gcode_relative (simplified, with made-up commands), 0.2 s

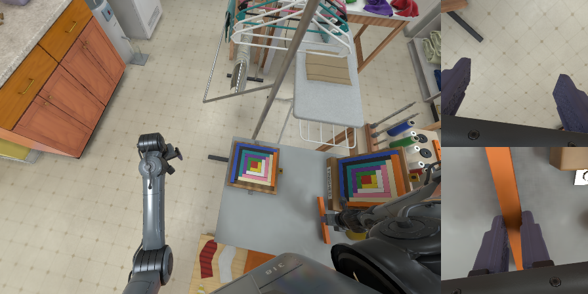R -31 -495 933, 0 0 -100, -45 -89 0, 18. L 502 99 1129, 0 0 -100, 0 100 0, 94. Base. Camera 211 -23 1864, 33 -15 -93, -41 -91 0

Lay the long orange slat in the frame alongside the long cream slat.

T1 G91 G1 X2.9 Y2.1 Z19.8 A0.0 B-0.1 C1.0 S0.5
